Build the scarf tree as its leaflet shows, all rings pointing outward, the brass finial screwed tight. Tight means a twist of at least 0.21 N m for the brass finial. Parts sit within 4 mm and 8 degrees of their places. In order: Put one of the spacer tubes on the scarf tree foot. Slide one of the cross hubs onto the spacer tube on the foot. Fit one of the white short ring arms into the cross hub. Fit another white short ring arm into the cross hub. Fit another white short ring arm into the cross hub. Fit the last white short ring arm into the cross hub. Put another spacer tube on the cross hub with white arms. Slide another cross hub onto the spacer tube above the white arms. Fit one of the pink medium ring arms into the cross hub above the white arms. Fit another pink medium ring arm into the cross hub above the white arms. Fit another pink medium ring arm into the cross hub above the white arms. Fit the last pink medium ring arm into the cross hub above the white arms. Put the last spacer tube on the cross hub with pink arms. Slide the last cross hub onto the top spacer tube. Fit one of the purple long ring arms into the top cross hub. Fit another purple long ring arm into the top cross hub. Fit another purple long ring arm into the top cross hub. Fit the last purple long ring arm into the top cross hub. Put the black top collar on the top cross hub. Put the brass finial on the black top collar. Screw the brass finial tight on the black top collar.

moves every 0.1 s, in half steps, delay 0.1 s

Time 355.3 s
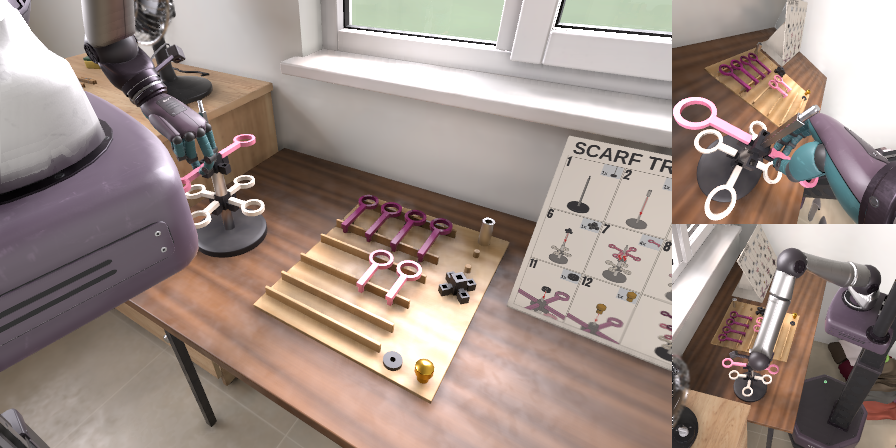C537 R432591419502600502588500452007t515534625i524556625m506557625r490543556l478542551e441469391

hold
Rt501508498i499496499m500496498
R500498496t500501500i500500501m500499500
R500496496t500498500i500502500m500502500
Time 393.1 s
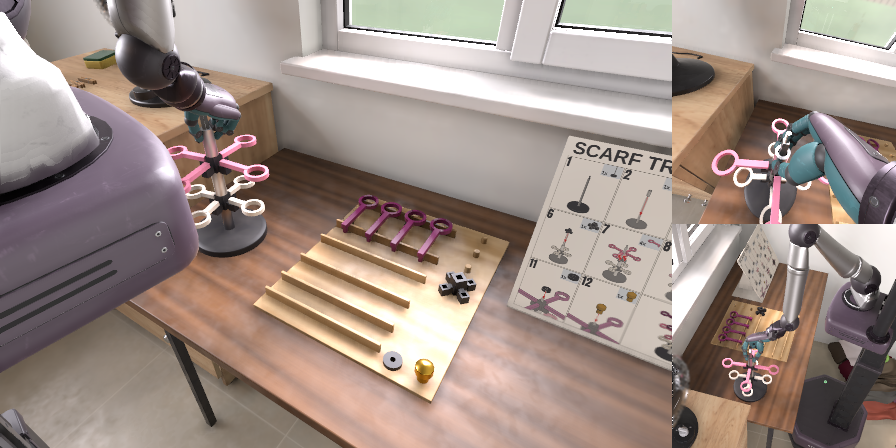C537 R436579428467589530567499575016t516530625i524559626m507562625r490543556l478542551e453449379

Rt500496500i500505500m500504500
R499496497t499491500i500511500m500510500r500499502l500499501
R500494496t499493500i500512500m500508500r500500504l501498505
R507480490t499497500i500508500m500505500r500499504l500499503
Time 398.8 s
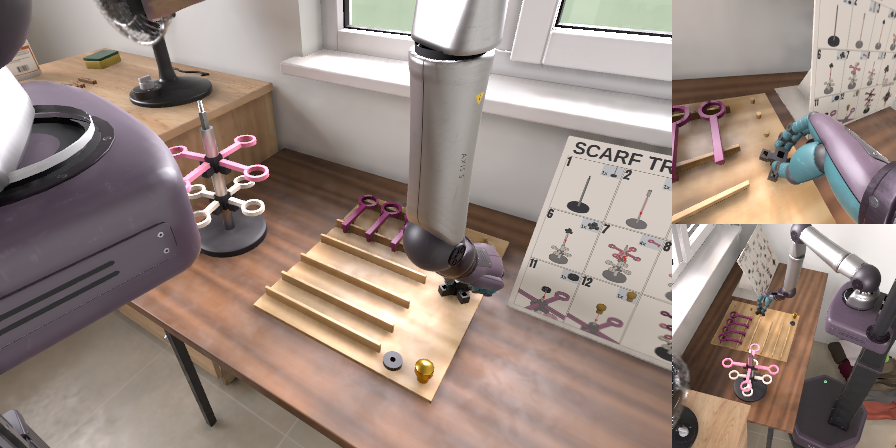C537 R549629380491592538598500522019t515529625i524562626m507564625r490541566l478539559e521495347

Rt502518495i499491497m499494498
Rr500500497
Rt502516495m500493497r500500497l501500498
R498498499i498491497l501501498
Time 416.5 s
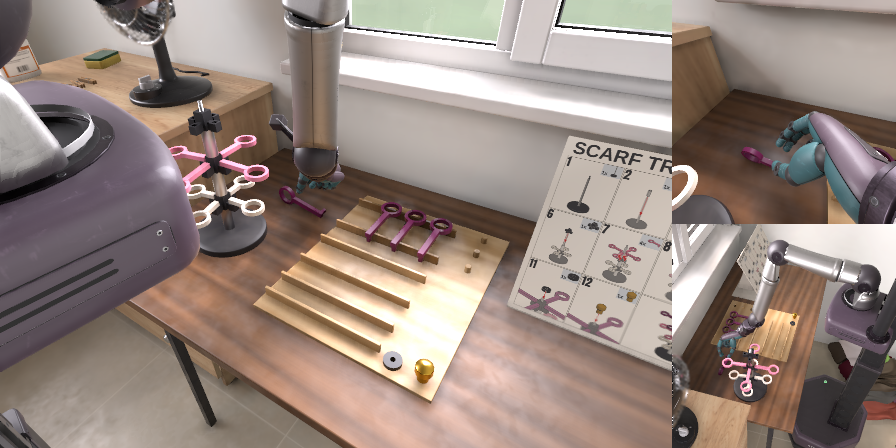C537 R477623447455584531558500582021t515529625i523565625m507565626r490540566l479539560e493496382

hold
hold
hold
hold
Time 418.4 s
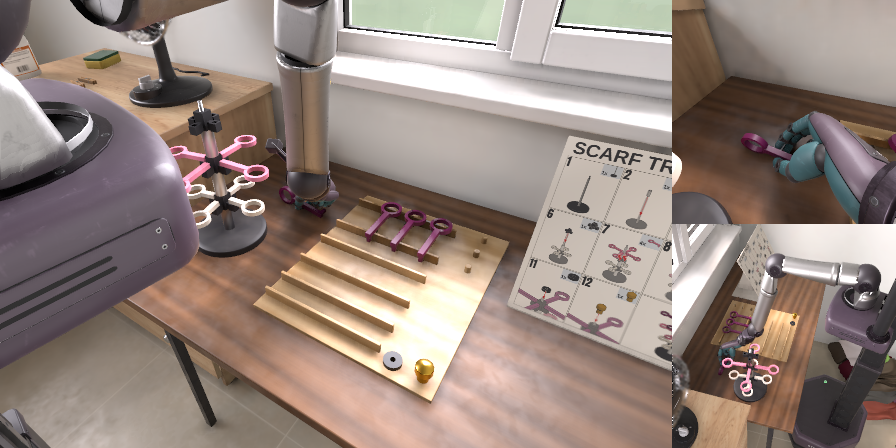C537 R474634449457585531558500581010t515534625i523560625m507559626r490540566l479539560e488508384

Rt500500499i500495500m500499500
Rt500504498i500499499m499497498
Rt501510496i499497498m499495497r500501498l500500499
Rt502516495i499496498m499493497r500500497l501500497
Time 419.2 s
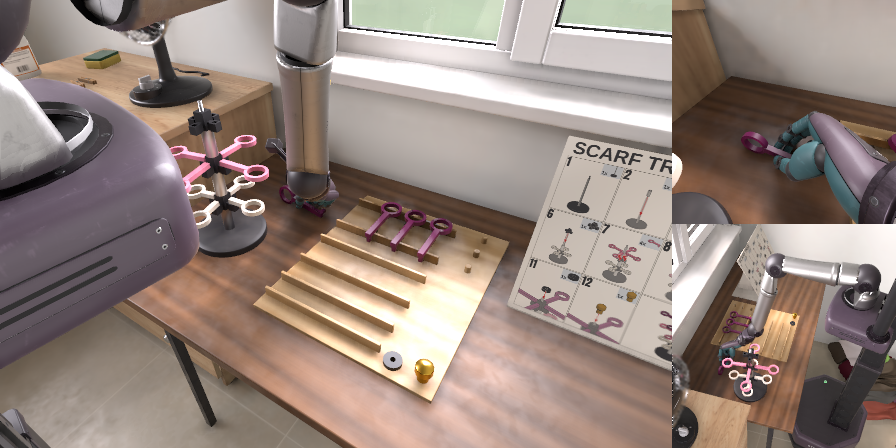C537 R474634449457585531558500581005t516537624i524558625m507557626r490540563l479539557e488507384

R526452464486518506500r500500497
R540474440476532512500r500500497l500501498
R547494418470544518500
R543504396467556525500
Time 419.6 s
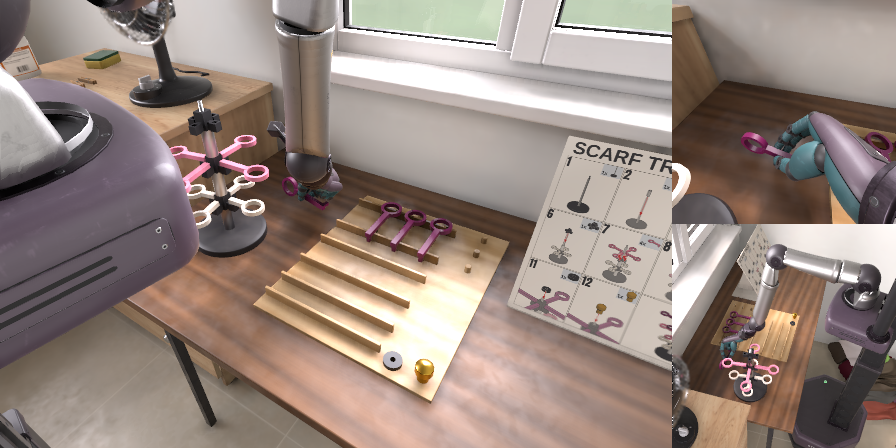C537 R478626444457585529565507576005t515537624i524557626m507557626r490540559l479539554e489497384

R535502385469564529500r500501498l500501498
R515492379474568532500
R501482377481572533500e518460478
R492474381485572533500r499501499l500501499e526460471
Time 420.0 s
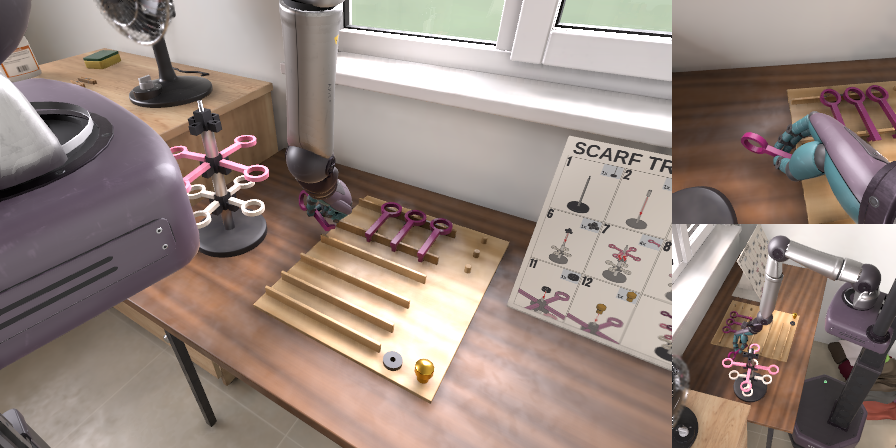C537 R484626426453583530583530546005t515537624i524557626m507556626r491541557l478541552e493490381

R489472391489574535500e535466462
R494470411491574538500e552470448
R503472434494574542500r500502500e559476438
R516470461498572544500
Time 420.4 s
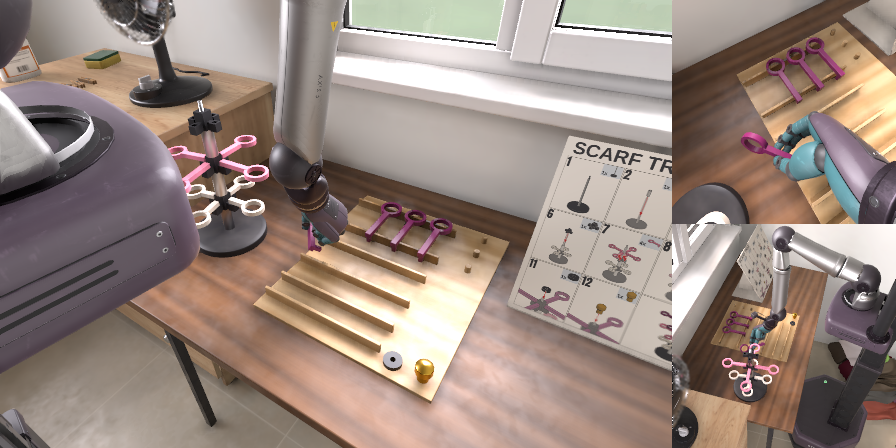C537 R482622408453576545586550505005t515537624i524557626m507556626r490541556l478542551e498484375

R524476483501570546500
R525492499506562541500
R522512505507552535500
R514532503506534523500
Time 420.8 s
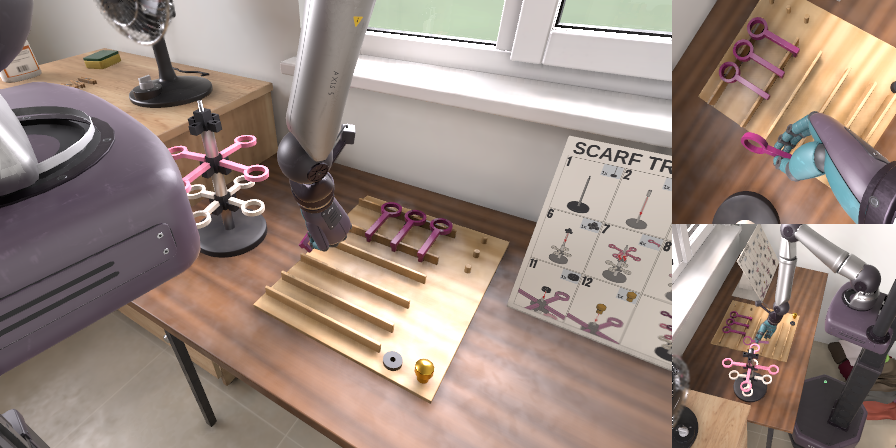C537 R486617405458565564566570473005t515537624i524557626m507556626r490543556l478542551e509482362

R509540500503518513500
R503532499
hold
hold
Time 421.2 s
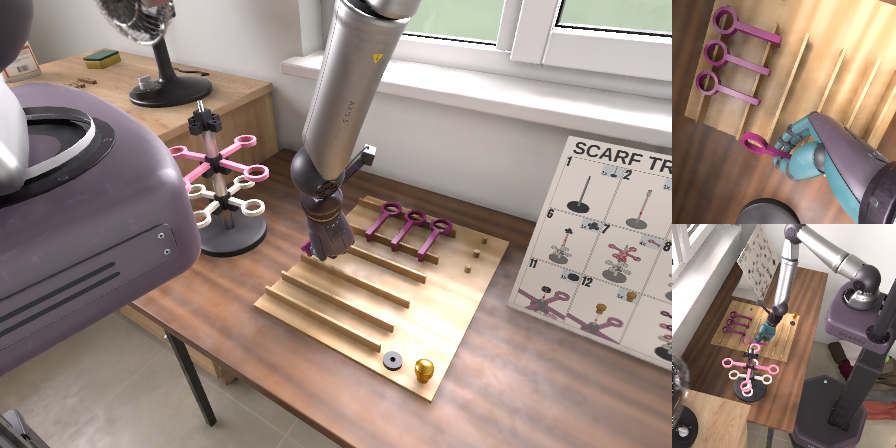C537 R488623406462559571553577465005t515537624i524557626m507556626r490543556l478542551e515490356

R499500497
R499500497
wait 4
R501508498501500498500
R503516499502500496500
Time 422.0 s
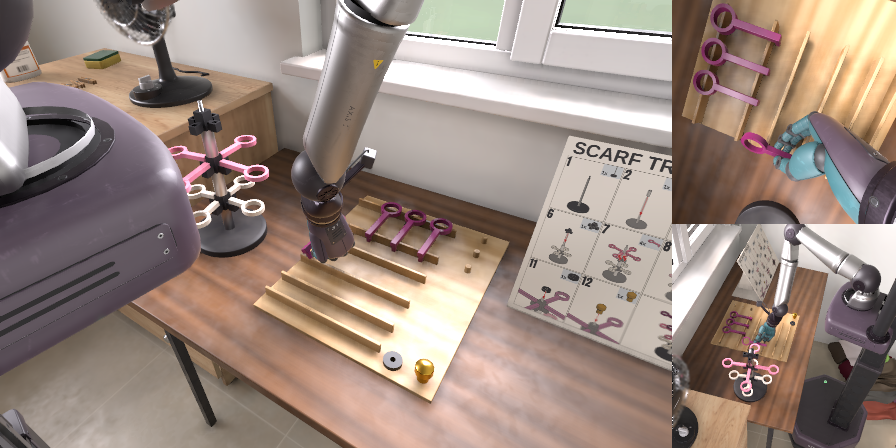C537 R488624406462559571554577465005t515537624i524557626m507556626r490543556l478542551e515491357

R503522499
R503520499
R503512499501502498500
R501506498
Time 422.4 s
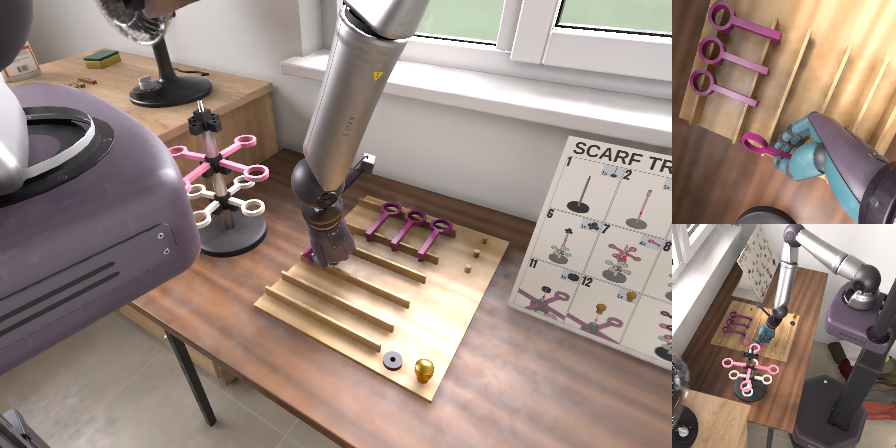C537 R488627406462559571555576466005t515537624i524557626m507556626r490543556l478542551e516495357

hold
hold
hold
Rt500510497i499494498m499494498
Rt500504499i500498499m500498499
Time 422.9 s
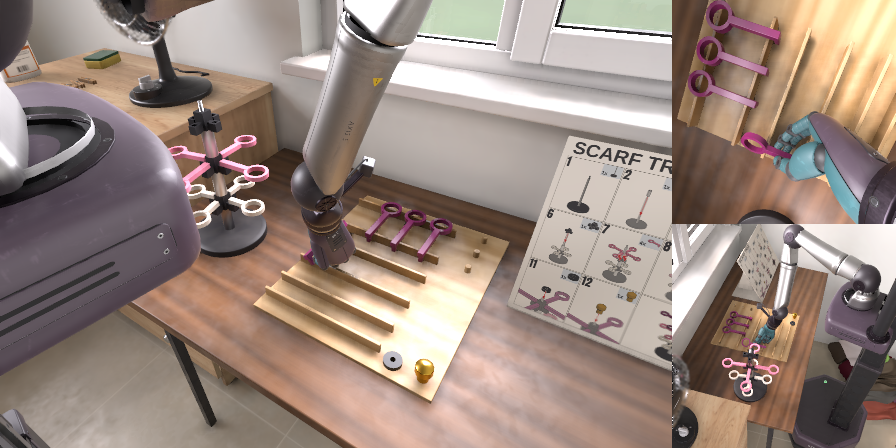C537 R488628406463559572555576465005t515537624i524557626m507556626r490543556l478542551e516496357

Rt500499500i500501500m500501500
Rt500497500i500504500m500503500
Rt500495500i500505500m500505500
Rt500492500i500508500m500509499r500499502l500498504
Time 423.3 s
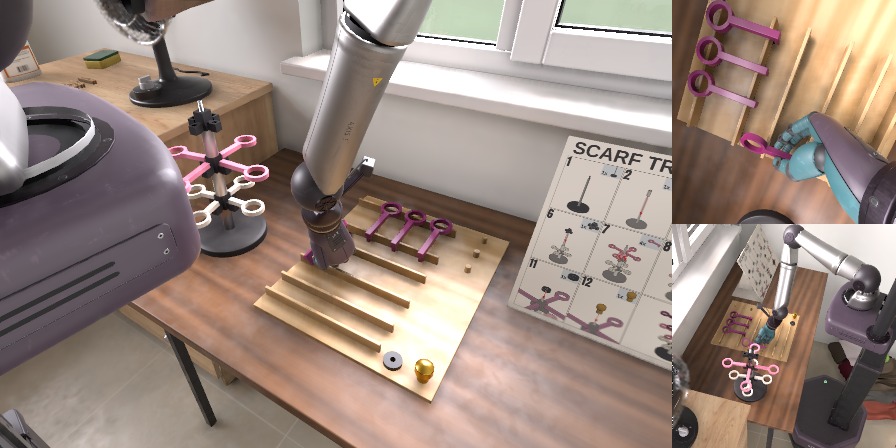C537 R488628406463559572555576465009t515535625i524559626m507558626r490543556l478542551e516496357

Rt500494500i500505500m500506499r500498506l500499503
Rt500497500r500499505l501498506
hold
Rr500500502l500500503
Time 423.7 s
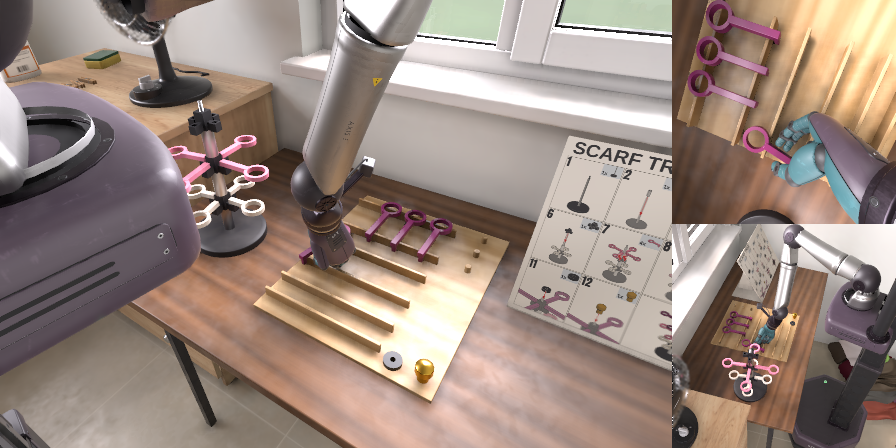C537 R488628406463559572555576465022t515528625i524565625m507566625r490541561l478540554e516496357

Rr500500502l500500502
Rl500500502
Rr500500502
hold
R501498498m499500500
R508498493r500499501
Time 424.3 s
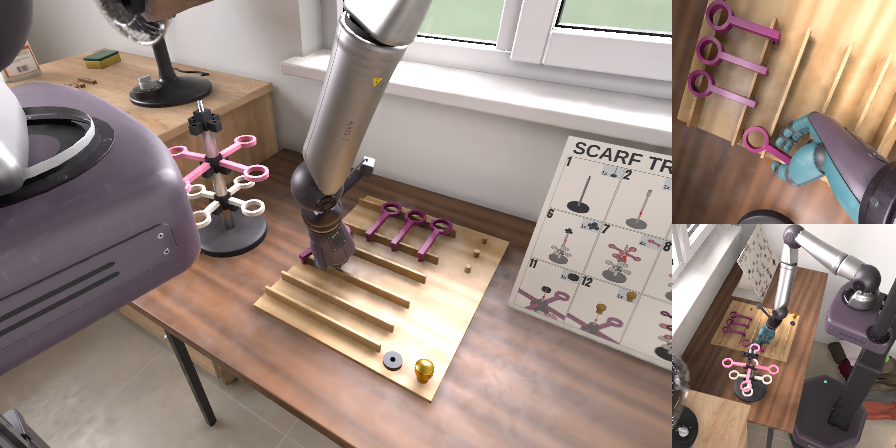C537 R488628406463559572555576465022t515528625i524565625m507566625r490541565l478539559e516496357

R518496487
R525482482r500499501
R527464478500498500500
R512444472497486494500
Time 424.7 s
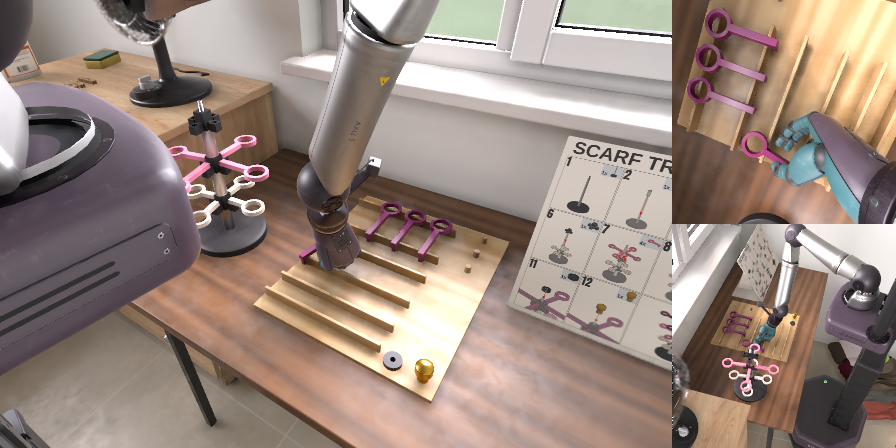C537 R491627404463559572555576465022t515528625i524565625m506566625r490540566l478539559e517495355

R496434464493472487500
R467444458491452478500
R451462455490438472500
R443478457492426469500
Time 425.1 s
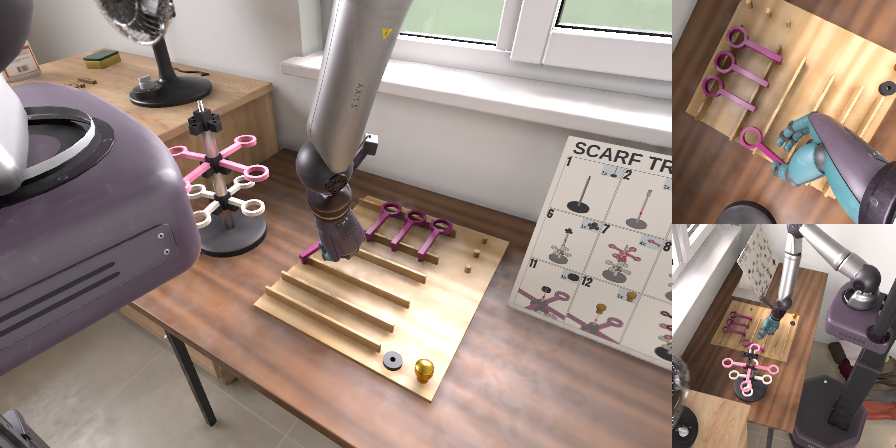C537 R490617398456565562566570473022t515528625i524565625m506566625r490540566l478539559e515483354

R448484462492422467500
R456488468496420469500e442476560
R462490474498418470500e445478555
R472492481499416472500e454484541
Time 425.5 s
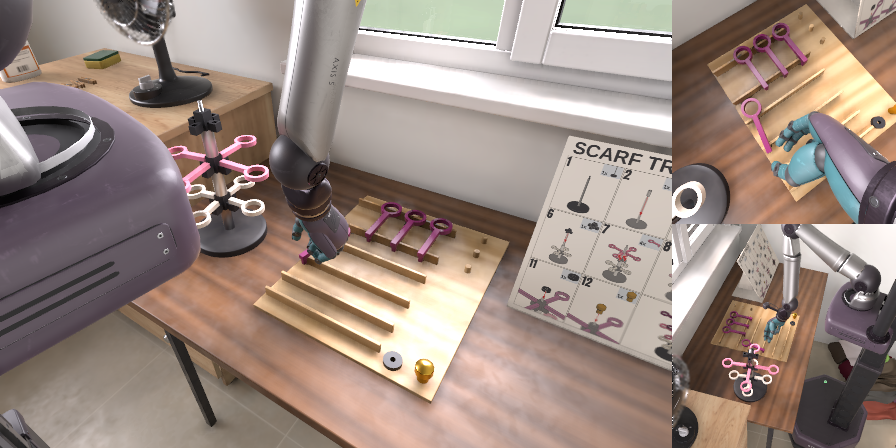C537 R481615391447576537583555506022t515528625i524565625m506566625r490540566l478539559e506477364

R478492486500416473500
R488494494502416474500
R492496498504414475500
R500498504506414476500
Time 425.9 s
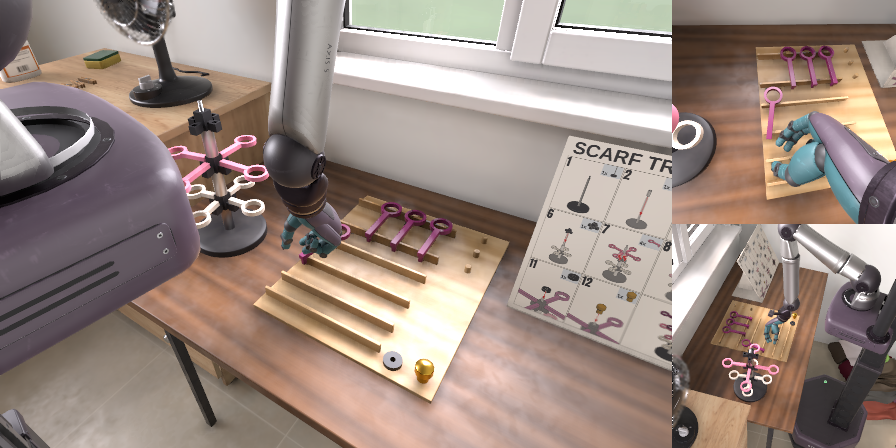C537 R477614388448585510578542547022t515528625i524565625m506566625r490540566l478539559e499474370

R504500509507412477500
R510502512509412478500
R511502513509412478500
R513504514511412479500e510504494
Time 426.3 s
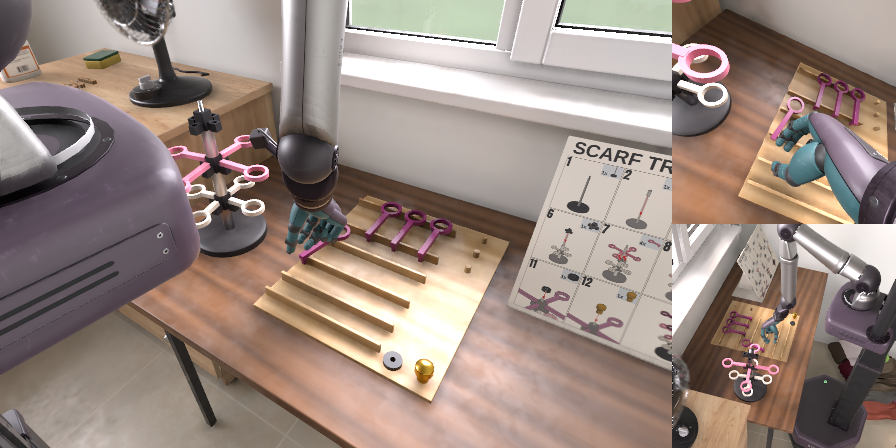C537 R479615389461591490549530582022t515528625i524565625m506566625r490540566l478539559e497473372

R513506514514410482500e516508490
R511508514515410483500e524514483
R509510514518410487500e528518481
R506512514520410488500
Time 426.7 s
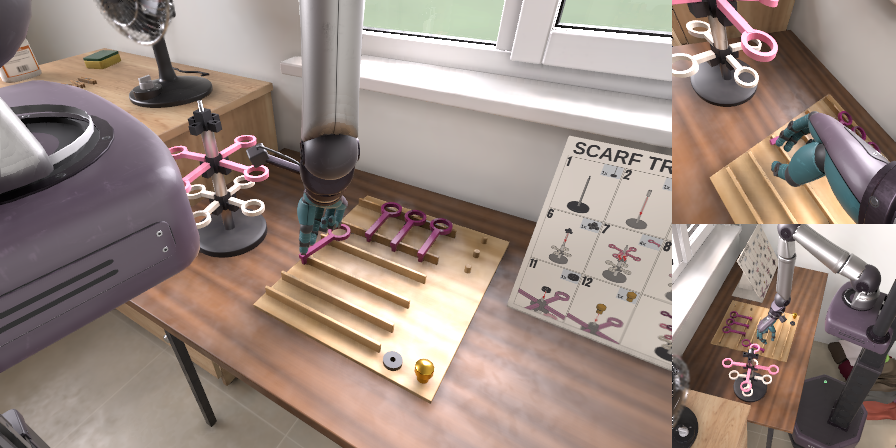C537 R481616392479596481503520598022t515528625i524565625m506566625r490540566l478539559e499474371

R506514514521408490500
R504518513522406493500
R503520513522408496500
R499522511521414499500
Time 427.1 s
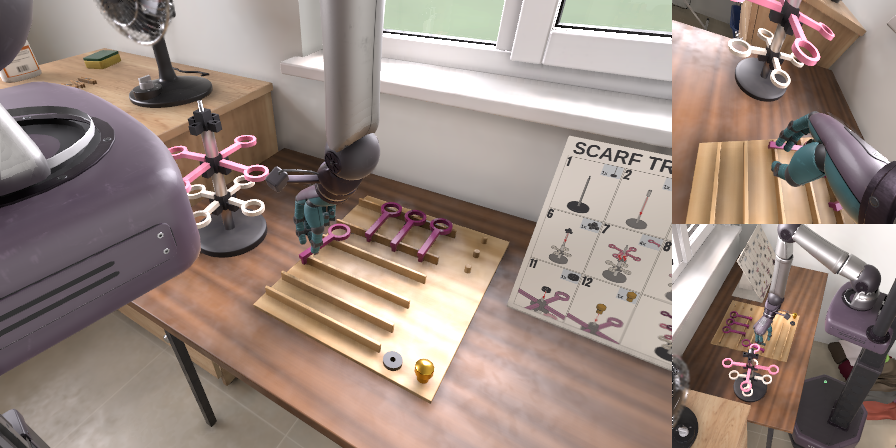C537 R483619395495599486452510587022t515528625i524565625m506566625r490540566l478539559e502478369

R497520510518424500500
R499516506515440501500
R498512504511456501500
R500506500506474501500
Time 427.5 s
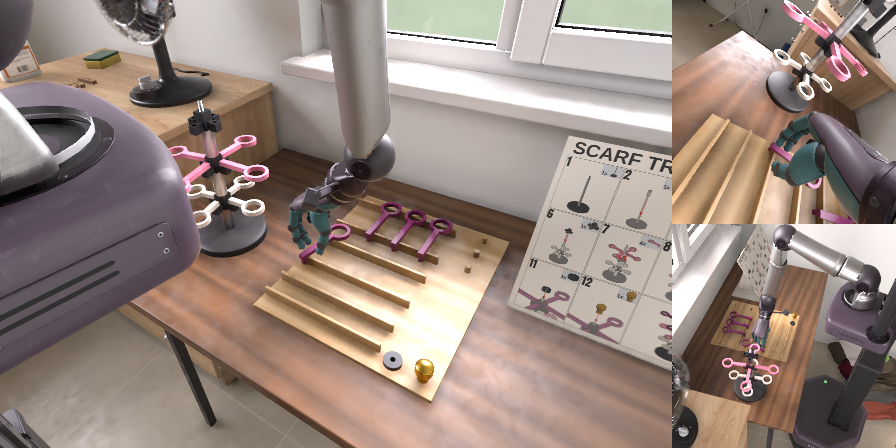C537 R483623397499600495420502560022t515528625i524565625m506566625r490540566l478539559e498483375

hold
hold
hold
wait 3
R497494505499508497500
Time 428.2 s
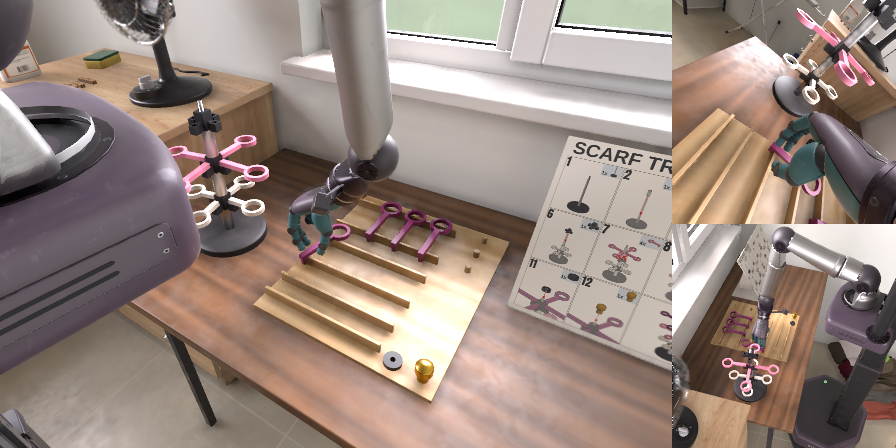C537 R483623397499600497416501553022t515528625i524565625m506566625r490540566l478539559e497485376

R494490511497514494500
R491484518496522495500
R488486519497526496500
R486498513502524501500
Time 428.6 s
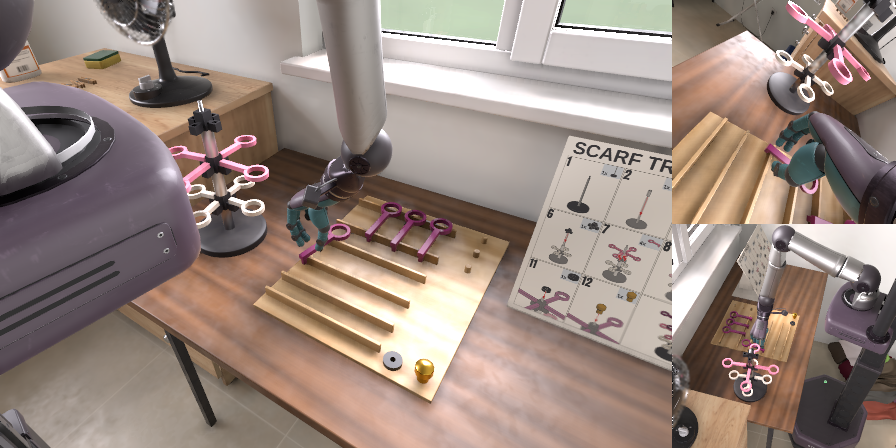C537 R482622399501600495420504560022t515528625i524565625m506566625r490540566l478539559e496483376

R485512503504518505500
R488516496
hold
hold
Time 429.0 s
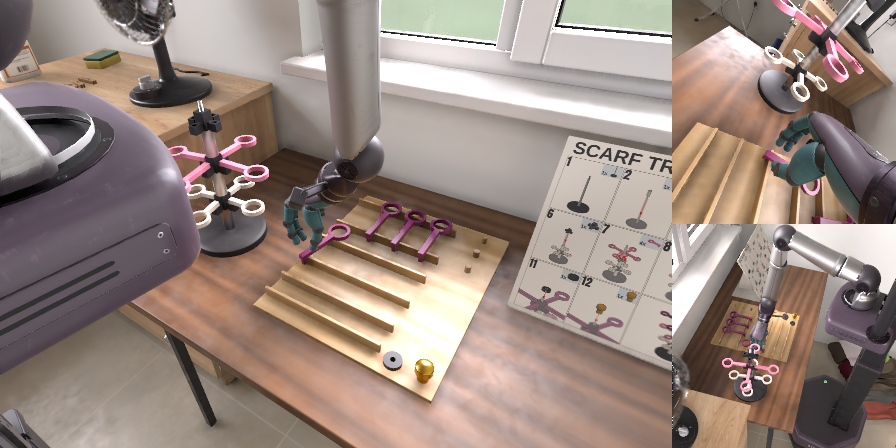C537 R480623401499600496427502568022t515528625i524565625m506566625r490540566l478539559e499484374

R499500497502500501500
hold
hold
hold
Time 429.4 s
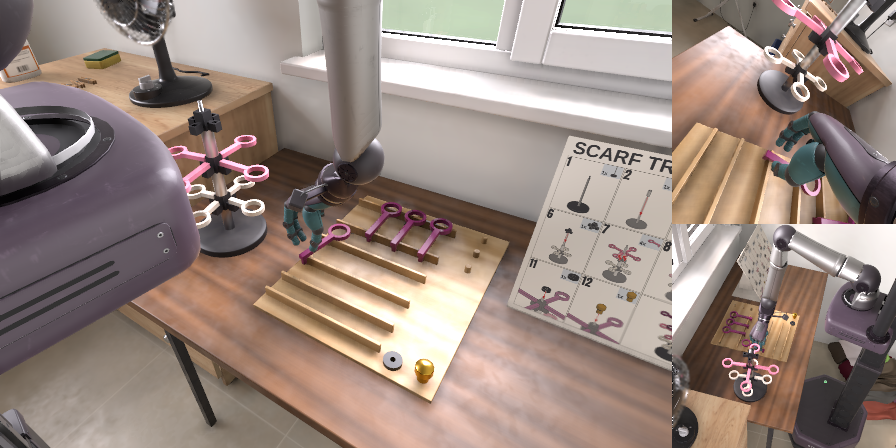C537 R480623401498600497427501568022t515528625i524565625m506566625r490540566l478539559e499485374

R498510499500502500500
R498522499
R499530497
R501528498
